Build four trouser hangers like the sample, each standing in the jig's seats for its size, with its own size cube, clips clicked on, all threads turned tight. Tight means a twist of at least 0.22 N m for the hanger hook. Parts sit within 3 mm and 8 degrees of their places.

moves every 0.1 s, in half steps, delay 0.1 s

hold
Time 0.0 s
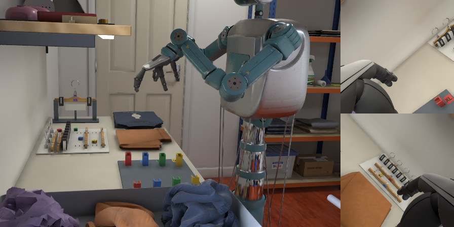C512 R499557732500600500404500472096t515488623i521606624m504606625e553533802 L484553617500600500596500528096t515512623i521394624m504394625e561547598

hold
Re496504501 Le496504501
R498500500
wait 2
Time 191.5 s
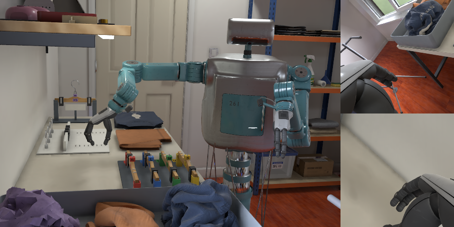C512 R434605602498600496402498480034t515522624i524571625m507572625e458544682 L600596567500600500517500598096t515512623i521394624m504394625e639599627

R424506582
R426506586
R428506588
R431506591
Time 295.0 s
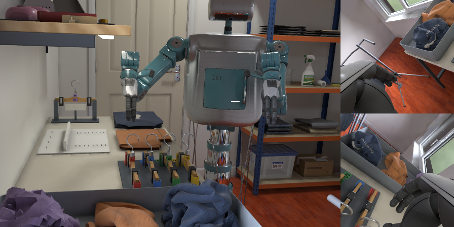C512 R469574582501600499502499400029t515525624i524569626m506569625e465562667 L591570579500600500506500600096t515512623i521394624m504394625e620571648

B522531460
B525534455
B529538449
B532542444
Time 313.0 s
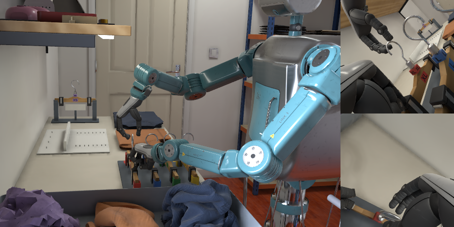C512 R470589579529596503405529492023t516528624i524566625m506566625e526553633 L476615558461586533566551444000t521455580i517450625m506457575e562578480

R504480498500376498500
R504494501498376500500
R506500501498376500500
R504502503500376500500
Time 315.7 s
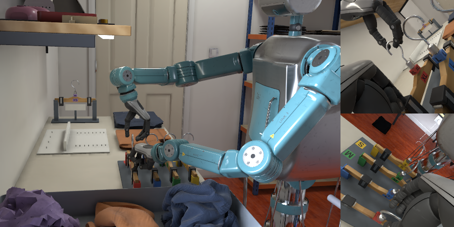C512 R470592581470595498595530505023t515528624i524566625m506566625e517538618 L476615558461586533566551444000t521455580i517450625m506457575e562578480

R501520494500622498500
R499508494498624500500
R499502494500624500500
R497502494500624500500e520522550
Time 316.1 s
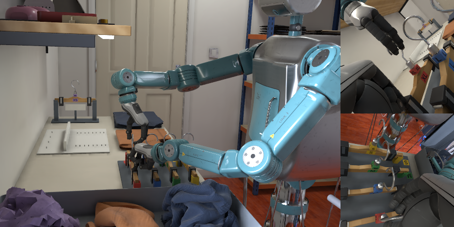C512 R471595581476595517579530446023t515528624i524566625m506566625e519544622 L476615558461586533566551444000t521455580i517450625m506457575e562578480

R495502495498624500500t501500500
R493500495498624500500
R494502497498624500500t502500500
R492502497500624500500
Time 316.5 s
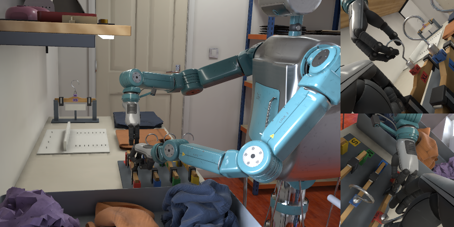C512 R471595580501595530497530405024t514527624i524566625m506567625e524548632 L476615558461586533566551444000t521455580i517450625m506457575e562578480

R492502499500624500500m500500501
R492502499498624500500
R492502501498626500500t502501500m500499500
R492500503498626500500
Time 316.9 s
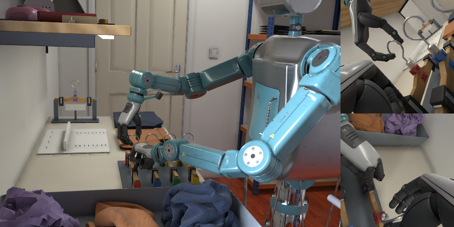C512 R471595580523596518424530442024t514527624i524566625m507567626e528552636 L476615558461586533566551444000t521455580i517450625m506457575e562578480

R492500503500624500500
R495502505500624500500t502501500
R497502506500626500500e492512455
R497500506500610500500
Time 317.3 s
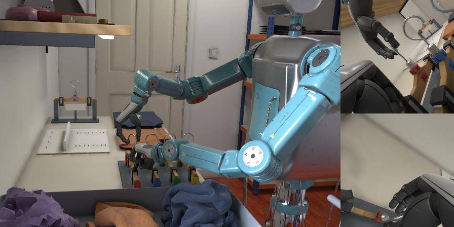C512 R470595579529596496405529512024t515527624i524566625m507567626e528556631 L476615558461586533566551444000t521455580i517450625m506457575e562578480

R498498500502526500500
R499492494502434498500
R499474494502386498500
R501458496500376500500t499500500
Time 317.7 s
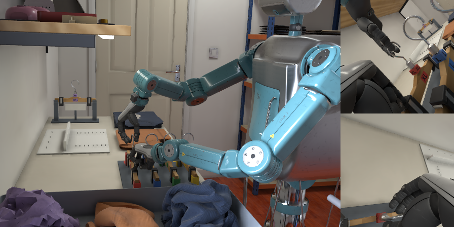C512 R470595579526596487415529543023t516528624i524566625m507566625e527556628 L476615558461586533566551444000t521455580i517450625m506457575e562578480

R503458496500376500500
R503464496500376498500
R506480497500376498500
R506494499498376498500
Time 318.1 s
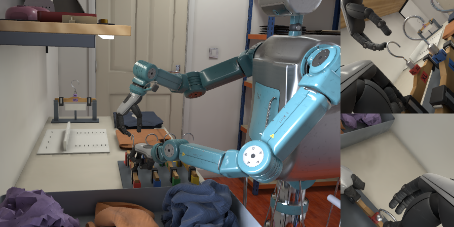C512 R471586579527596513413530461023t515528624i524566625m507566625e526550635 L476615558461586533566551444000t521455580i517450625m506457575e562578480

R504502501500376500500
R504502501500376500500
R502500504500376500500
R503502506500374500500
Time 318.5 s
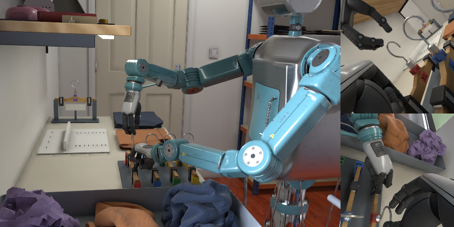C512 R471585580508595529475530408023t515528624i524566625m507566625e524546634 L476615558461586533566551444000t521455580i517450625m506457575e562578480

R503502508500374500500
R501502508500376500500
R499504506500376500500
R497510506502376500500
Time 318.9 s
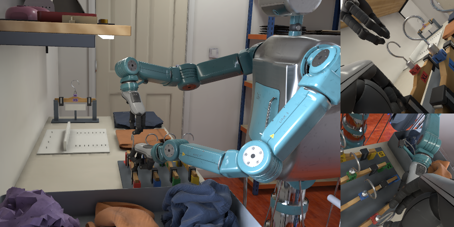C512 R471585581482596524556530423023t515528624i524566625m507566625e519542626 L476615558461586533566551444000t521455580i517450625m506457575e562578480

R495530507502376500500e489482463
R495546507500392500500e491484475
R496546502500474500500e499498494
R500536498500564500500e506516513 Li500496500
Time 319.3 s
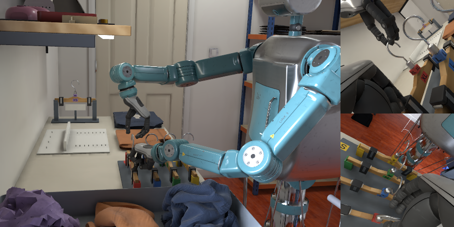C512 R471591581471596503595530492023t515528624i524566625m507566625e517538618 L476615558461586533566551444000t521455580i517450625m506457575e562578480

R501522494500614500500e512524531
R499508494500624500500
R497500492498624500500
R495500495498624500500
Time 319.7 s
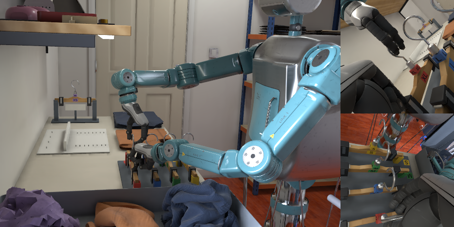C512 R471595581478595520572530438023t515527624i524566625m507566625e519541623 L476615558461586533566551444000t521455580i517450625m506457575e562578480

R495502495498624500500t501500500
R493502495500624500500 Li499496500
R492502497500626500500 Li499496500
R492502497498626500500 Li499496500
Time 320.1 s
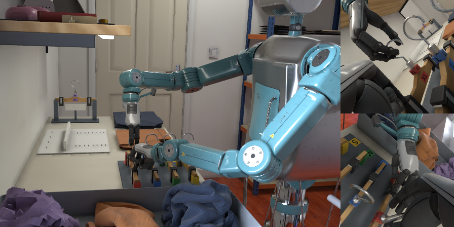C512 R471595580501595530497530405024t514527625i524566625m507567625e523546633 L476615558461586533566551444000t521455580i517450625m506457575e562578480

R492500499498624500500 Li499496500
R492502501498624500500 Li499496500
R492502503500626500500
R492502503500626500500
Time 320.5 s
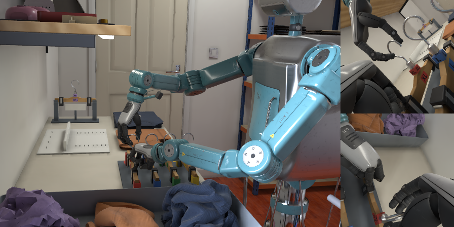C512 R471595579523596518424529442024t514527625i524566625m507567625e527550637 L476615558461586533566551444000t521455580i517450625m506457575e562578480

R493502505500624500500 Li499496500
R493502507500624500500m499499499e492510467 Li499496500
R495502507500626500500e491510459 Li499496500
R497502506500610500500 Li499496500
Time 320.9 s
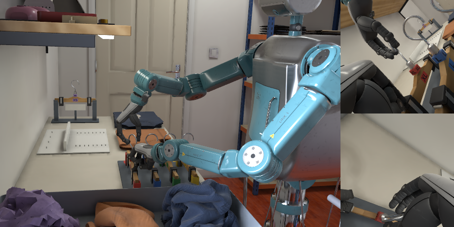C512 R470595579528596493407529523024t515527625i524566625m507566625e527553632 L476615558461586533566551444000t521455580i517450625m506457575e562578480

R498498502500526500500 Li499495500
R499492496500434500500
R499474494500386500500
R501458494500376500500m500500501e498462545
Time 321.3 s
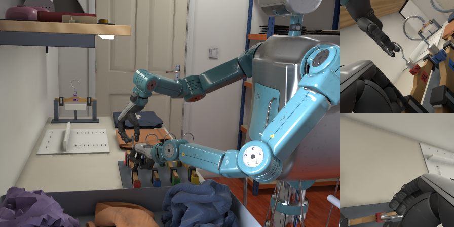C512 R470595580526596487415529543024t515527625i524566625m506566625e526553630 L476615558461586533566551444000t521455580i517450625m506457575e562578480

R501456494500376500500 Li499496500
R505464495500376498500
R506480497498376498500m501500500
R504492499498374498500
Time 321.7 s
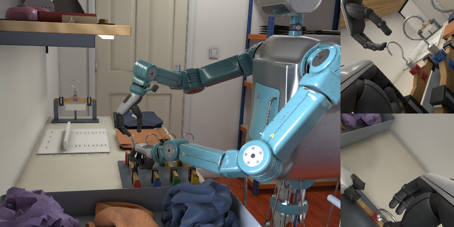C512 R471586579527595513413530462024t515527625i524566625m506566625e525546637 L476615558461586533566551444000t521455580i517450625m506457575e562578480

R504502501500374500500
R504502501500376500500
R505502505500376500500
R503500506500376500500
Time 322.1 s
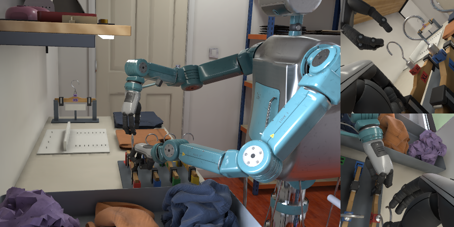C512 R472585580508595529475530408024t515527625i524566625m507566625e523543635 L476615558461586533566551444000t521455580i517450625m506457575e562578480

R501502506500376500500
R501502506500374500500
R499504508500374500500
R497510508500376500500
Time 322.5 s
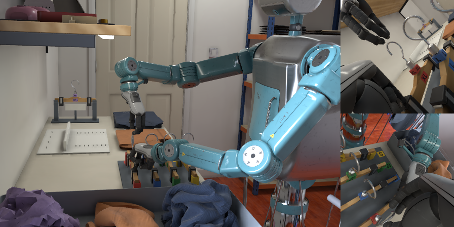C512 R471585581486596526547530417024t515527625i524566625m507566625e519540627 L476615558461586533566551444000t521455580i517450625m506457575e562578480

R495530507500376500500
R495546505502384500500e494494469
R497536504502424500500
R496514502500470500500
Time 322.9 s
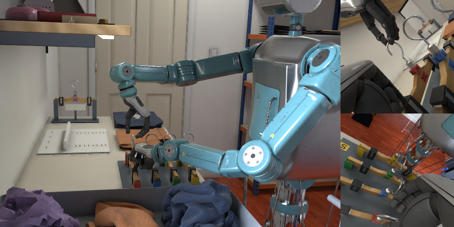C512 R471591581471596502595529494024t515527625i524566625m507566625e517537618 L476615558461586533566551444000t521455580i517450625m506457575e562578480

hold
hold
R498508498500526500500
R499514496500550500500
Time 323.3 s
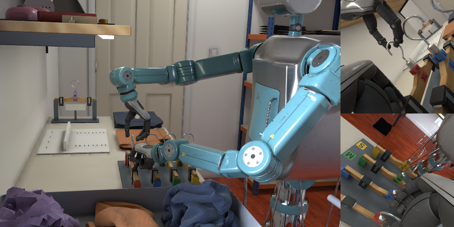C512 R471592582471596499595529507024t515527625i524566625m507566625e517537618 L476615558461586533566551444000t521455580i517450625m506457575e562578480

R499516496500562502500
R500514498498568502500
R499510496498588500500
R497504494500608500500
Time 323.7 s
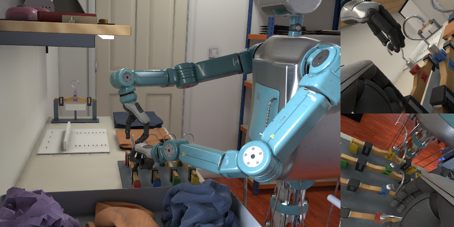C512 R471595581471595510590530468024t515527625i524566625m507566625e518540620 L476615558461586533566551444000t521455580i517450625m506457575e562578480

R497502492500620500500
R497502494500624500500e520518550
R496502497498626500500
R493502495498624500500m499500500
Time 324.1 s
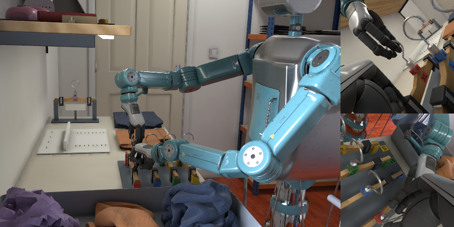C512 R471595581488595528538531413024t515527625i524566625m507566625e521545628 L476615558461586533566551444000t521455580i517450625m506457575e562578480

R493502495498624500500t501501500
R492500497500624500500
R492502499498626500500
R492502501498626500500
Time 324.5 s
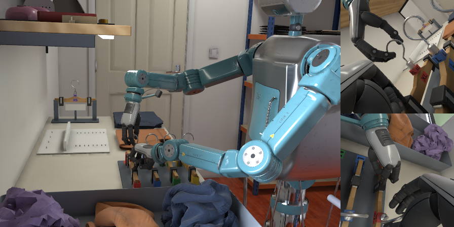C512 R471595580513595527455530416024t514527625i524566625m506567625e525548636 L476615558461586533566551444000t521455580i517450625m506457575e562578480

R492502503498624500500
R492502503500624500500
R492502503500626500500t502501499e495512474 Li499495500
R493500505500626500500
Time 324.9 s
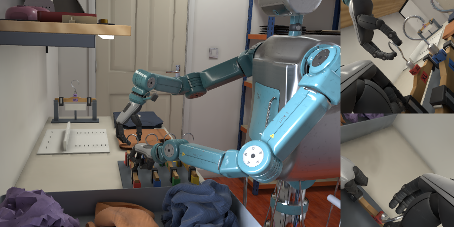C512 R470595579529596506406530482024t514527625i524566625m506567626e527552635 L476615558461586533566551444000t521455580i517450625m506457575e562578480

R495500507500624500500
R497500506500608500500m501499499
R498498502500526500500
R498492496500436500500t501501500
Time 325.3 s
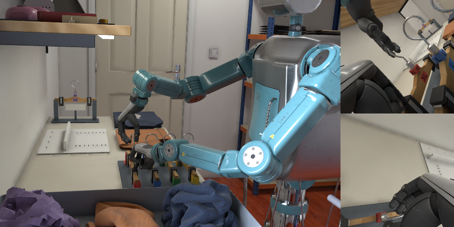C512 R469595580523596482425530559024t515527624i524566625m506567625e526555627 L476615558461586533566551444000t521455580i517450625m506457575e562578480

R499474494500386500500t501500500e500468546 Li499496500
R501460494500376500500t500505499i499497499m499497499
R503456496500376500500t500511497i499494498m499494498
R505466495500376498500t500514496i499493498m499494498
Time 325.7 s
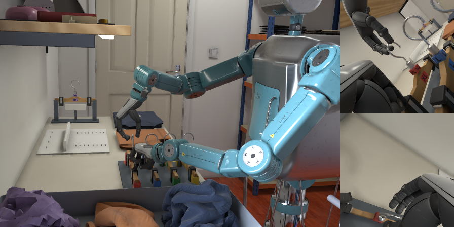C512 R470590579529596499404529503022t516529624i524565625m507565624e526550634 L476615558461586533566551444000t521455580i517450625m506457575e562578480

R504480498500376498500t499495501i500503501m500503501
R504494499500376500500t499490503
R504500501500376500500
R504500501500374500500m500502501
